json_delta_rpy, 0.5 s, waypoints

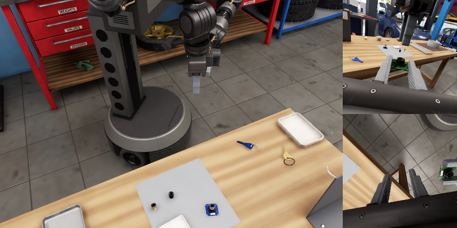R 429 -425 880, 0 1 -100, -32 95 1, 37. L 419 -318 853, 16 -99 0, -99 -16 0, 31. Camera 601 -1041 1393, -27 65 -71, 94 35 -4

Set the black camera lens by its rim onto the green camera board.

{"right": {"position": {"x": 15.0, "y": -188.3, "z": -35.2}, "rotation": {"roll": -0.3, "pitch": -0.1, "yaw": 30.9}, "grip": 0.26}, "left": {"position": {"x": -0.1, "y": 0.4, "z": 0.2}, "grip": 0.23}}
